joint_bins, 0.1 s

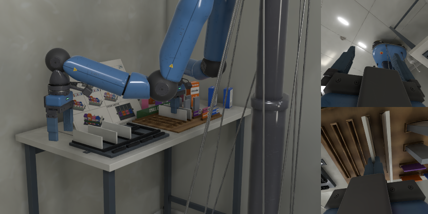R joints 49 2 88 0 -90 -25, 323 -495 47, 0 0 -100, -41 -91 0, 5. L joints 15 13 97 0 -110 -15, 495 328 175, 0 0 -100, 0 -100 0, 94. Torso joints 832. Base. Camera -177 1686 640, 24 -94 -25, -97 -25 0

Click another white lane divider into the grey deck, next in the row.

128 127 136 128 121 128 0 128 128 128 128 128 128 255 128 128 128 128
